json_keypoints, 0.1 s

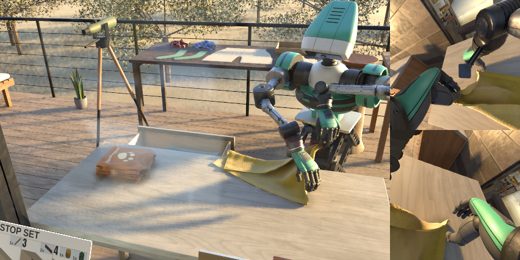R 578 155 891, -1 -5 -100, 25 97 -5, 50, tips 15 14 124, 21 79 126, 4 79 125, -13 80 122, -28 82 109. L 436 141 999, 7 -7 -100, -67 -75 0, 0, tips 14 -40 125, 21 -55 127, 3 -55 127, -12 -47 122, -27 -49 109. Base. Camera 1762 600 1733, -68 -58 -45, -63 77 -4
{"right": {"points": [579.3, 161.0, 1010.5, 569.8, 121.1, 892.5, 587.1, 188.8, 888.9], "thumb": [15.0, 14.5, 124.2], "index": [20.9, 79.4, 125.6], "middle": [3.5, 79.4, 125.5], "ring": [-12.7, 80.2, 122.0], "little": [-27.6, 81.9, 109.1]}, "left": {"points": [427.6, 148.8, 1118.3, 429.1, 133.4, 998.8, 442.4, 148.3, 998.8], "thumb": [14.2, -39.7, 124.8], "index": [20.8, -54.9, 126.6], "middle": [2.9, -54.6, 126.5], "ring": [-12.5, -46.9, 122.1], "little": [-27.0, -49.2, 109.0]}, "base": [0.0, 0.0, 0.000]}

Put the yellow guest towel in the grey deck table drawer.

{"right": {"points": [580.5, 163.1, 1002.1, 571.1, 123.2, 884.0, 588.3, 190.8, 880.5], "thumb": [14.7, 14.2, 124.7], "index": [20.9, 79.4, 125.7], "middle": [3.5, 79.5, 125.4], "ring": [-12.6, 79.5, 122.1], "little": [-27.5, 81.9, 109.0]}, "left": {"points": [427.5, 148.8, 1118.3, 429.1, 133.4, 998.9, 442.4, 148.3, 998.9], "thumb": [20.3, -80.3, 101.5], "index": [18.5, -29.2, 114.6], "middle": [4.8, -40.6, 119.2], "ring": [-12.5, -47.1, 122.0]}, "base": [0.0, -0.1, 0.000]}
